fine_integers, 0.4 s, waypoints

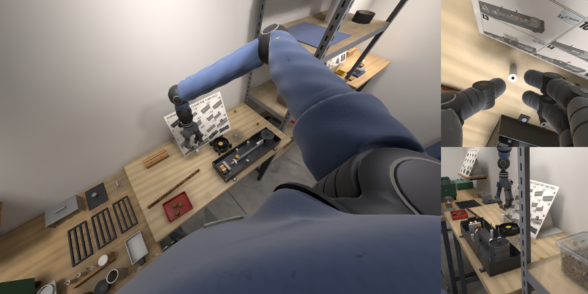R 700 -110 952, -7 -5 -100, 55 -84 0, 22, tips 0 -23 177, 15 21 178, -15 22 179. Base. Head -24 55. Camera 125 -35 1723, 52 -23 -82, -41 -91 0
70010,-10968,95242,29831,8867,-1334,2174,0,-2276,17662,1517,2143,17827,-1517,2153,17851,0,0,0,-4173,9567

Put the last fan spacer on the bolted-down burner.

69706,-10904,89712,29840,8861,-1313,2197,0,-2223,17663,1517,2176,17838,-1517,2154,17824,2,2,-2,-4180,9563
